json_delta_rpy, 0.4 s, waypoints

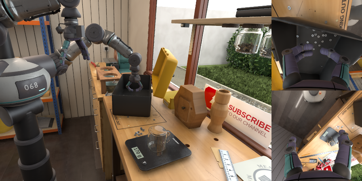R 324 23 357, 0 0 -100, 0 100 0, 83, tips 0 -50 96, 8 49 97, -8 49 97. L 349 379 132, 0 0 -100, -85 -53 0, 12, tips 0 12 84, 8 -12 85, -8 -12 85. Camera 722 -346 462, -42 83 -37, 89 46 3

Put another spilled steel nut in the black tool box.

{"right": {"position": {"x": 0.4, "y": -0.3, "z": -0.1}}, "left": {"position": {"x": 71.7, "y": -76.3, "z": 1.0}, "rotation": {"roll": 0.0, "pitch": 0.1, "yaw": 0.0}, "thumb": {"thumb_x": 0.0, "thumb_y": -0.3, "thumb_z": 0.1}, "index": {"index_x": 0.0, "index_y": -0.3, "index_z": 0.0}, "middle": {"middle_x": 0.0, "middle_y": 0.3, "middle_z": 0.0}}}
